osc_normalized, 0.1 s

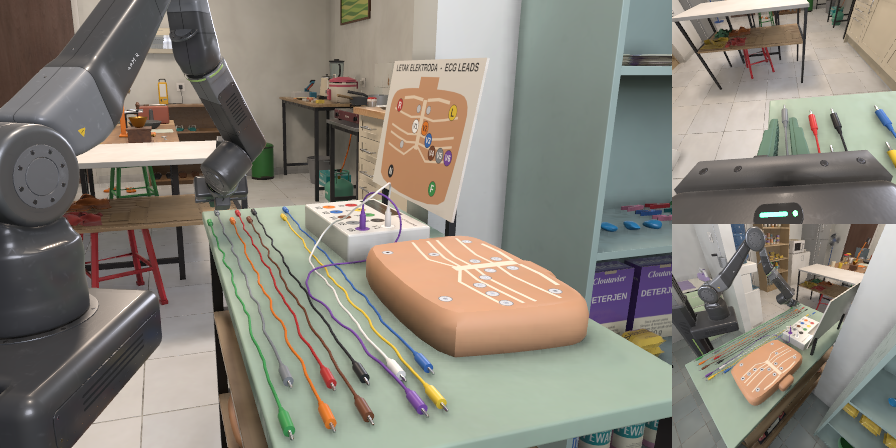R 700 -50 44, 80 34 -50, 39 -92 0, 14. Camera -551 -450 342, 96 9 -26, 10 -100 0

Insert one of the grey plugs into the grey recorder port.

[0.058, 0.026, -0.016, 0.000, 0.000, 0.000, 0.74]
